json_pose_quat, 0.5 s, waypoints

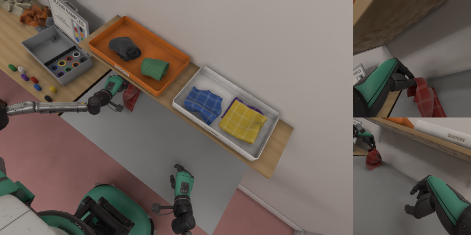R 458 -138 142, 26 42 -87, 89 25 38, 18, tips 15 24 124, 15 70 126, 6 43 74, -10 40 66, -21 39 59. L 659 302 147, 58 0 -81, -78 -28 -56, 0, tips 15 -44 125, 16 -58 127, 6 -46 63, -10 -43 56, -22 -42 51. Base. Camera 322 -132 978, 38 15 -91, 58 -81 11
{"right": {"position": [0.458, -0.138, 0.142], "rotation": [0.017, -0.556, -0.791, -0.254], "gripper": 0.018, "thumb": [0.015, 0.024, 0.124], "index": [0.015, 0.070, 0.126], "middle": [0.006, 0.043, 0.074], "ring": [-0.010, 0.040, 0.066], "little": [-0.021, 0.039, 0.059]}, "left": {"position": [0.659, 0.302, 0.147], "rotation": [0.182, -0.763, 0.570, -0.247], "gripper": 0.000, "thumb": [0.015, -0.044, 0.125], "index": [0.016, -0.058, 0.127], "middle": [0.006, -0.046, 0.063], "ring": [-0.010, -0.043, 0.056], "little": [-0.022, -0.042, 0.051]}, "base": [0.000, 0.000, 0.000]}

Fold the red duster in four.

{"right": {"gripper": 0.017, "thumb": [0.015, 0.024, 0.125], "ring": [-0.010, 0.041, 0.065]}, "left": {"position": [0.592, 0.237, 0.200], "rotation": [0.111, -0.736, 0.625, -0.235], "gripper": 0.001, "thumb": [0.019, -0.077, 0.110], "index": [0.023, -0.024, 0.111], "middle": [0.006, -0.046, 0.062], "ring": [-0.010, -0.044, 0.056]}}
